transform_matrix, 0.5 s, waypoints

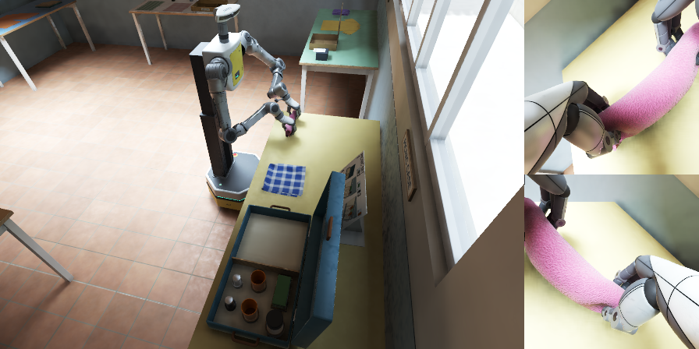R 495 -109 32, 0 0 -100, 98 18 0, 12, tips 17 40 132, 25 68 135, 6 69 135, -11 67 132. L 491 71 32, 0 0 -100, -99 16 0, 7, tips 18 -43 131, 25 -66 134, 7 -68 135, -12 -67 132. Base. Camera 819 -1765 1326, -22 67 -71, 96 26 -5
right matrix: -0.184 0.983 0.002 0.495 0.983 0.184 -0.003 -0.109 -0.003 0.001 -1.000 0.032; gripper: 0.012; thumb: 0.017 0.040 0.132; index: 0.025 0.068 0.135; middle: 0.006 0.069 0.135; ring: -0.011 0.067 0.132
left matrix: -0.162 -0.987 0.005 0.491 -0.987 0.162 -0.001 0.071 0.000 -0.005 -1.000 0.032; gripper: 0.007; thumb: 0.018 -0.043 0.131; index: 0.025 -0.066 0.134; middle: 0.007 -0.068 0.135; ring: -0.012 -0.067 0.132
base: 0.000 0.000 0.000

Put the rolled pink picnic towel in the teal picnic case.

right matrix: -0.183 0.983 0.006 0.495 0.983 0.183 0.002 -0.109 0.001 0.006 -1.000 0.112; gripper: 0.001; thumb: 0.021 0.074 0.115; index: 0.022 0.045 0.125; middle: 0.006 0.055 0.130; ring: -0.011 0.060 0.129
left matrix: -0.161 -0.987 0.004 0.491 -0.987 0.161 0.000 0.071 -0.001 -0.004 -1.000 0.112; gripper: 0.000; thumb: 0.022 -0.075 0.114; index: 0.022 -0.045 0.125; middle: 0.006 -0.055 0.129; ring: -0.011 -0.058 0.129
base: 0.000 0.001 0.000
